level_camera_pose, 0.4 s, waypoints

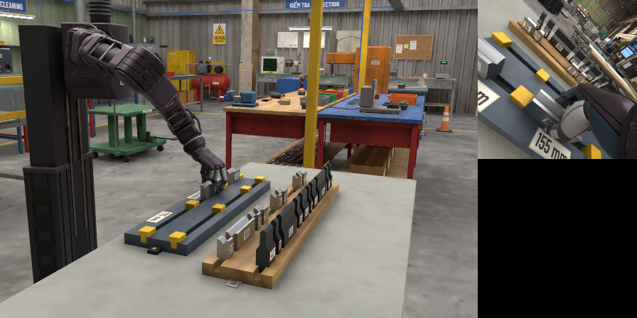R -67 359 1218, -1 100 0, 92 1 -39, 24, tips 14 19 105, 21 56 106, 7 56 106, -8 36 47, -18 35 42. Base. Camera 404, 0 22 98, 100 -2 0
R483590554499600500592501461024t500500500i500500500m500500500r500500500l500500500 B500500500

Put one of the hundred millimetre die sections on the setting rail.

R483586554498600500592502461041t499493500i500510499m500510499r500497505l500499505
